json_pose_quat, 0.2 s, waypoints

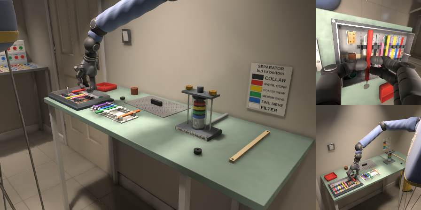R 736 -96 927, 21 30 -93, 56 74 37, 5, tips 0 -14 158, 15 13 160, -15 13 160. Base. Camera -481 -652 1267, 94 12 -32, 13 -99 0
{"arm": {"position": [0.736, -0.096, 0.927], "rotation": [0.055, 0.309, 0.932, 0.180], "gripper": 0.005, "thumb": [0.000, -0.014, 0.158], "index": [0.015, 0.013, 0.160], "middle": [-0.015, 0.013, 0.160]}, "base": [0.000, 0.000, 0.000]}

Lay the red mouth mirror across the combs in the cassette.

{"arm": {"position": [0.772, -0.051, 0.927], "rotation": [0.062, 0.312, 0.930, 0.187], "gripper": 0.000, "thumb": [0.000, -0.012, 0.157], "index": [0.015, 0.011, 0.159], "middle": [-0.015, 0.011, 0.159]}}
